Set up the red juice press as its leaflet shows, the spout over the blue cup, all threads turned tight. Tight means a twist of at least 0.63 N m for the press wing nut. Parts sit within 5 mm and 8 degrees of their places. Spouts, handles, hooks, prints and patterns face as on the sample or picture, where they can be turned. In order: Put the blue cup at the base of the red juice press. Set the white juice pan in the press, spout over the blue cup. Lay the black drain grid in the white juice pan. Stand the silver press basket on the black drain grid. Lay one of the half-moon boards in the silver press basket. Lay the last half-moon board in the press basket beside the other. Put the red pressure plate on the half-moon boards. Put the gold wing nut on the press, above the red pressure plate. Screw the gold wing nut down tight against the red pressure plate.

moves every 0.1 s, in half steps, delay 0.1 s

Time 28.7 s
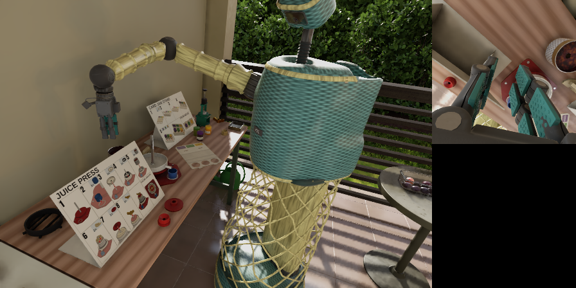C528 R395621480501600498497502600030e440549591

R401562477502562501500
R416570449502564501500
R432572425502564504500
R447572409502562504500
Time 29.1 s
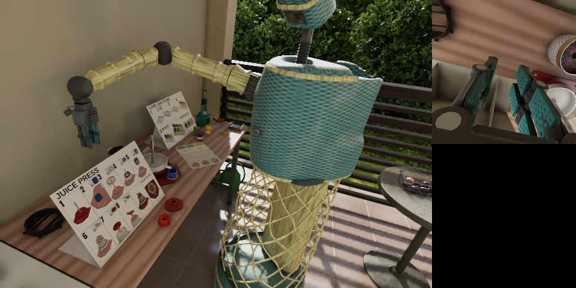C528 R374635478502600499543500590030e435554578

R459572400501562503500
R471572393501560503500
R480570390501556503500
R488568385499552502500
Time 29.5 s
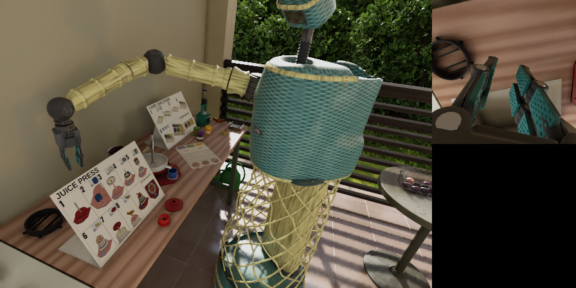C528 R364650459501600500579499561030e430561554

R492566386499550502500
R497564394499544502500
R501560406501536503500
R503550433501524503500
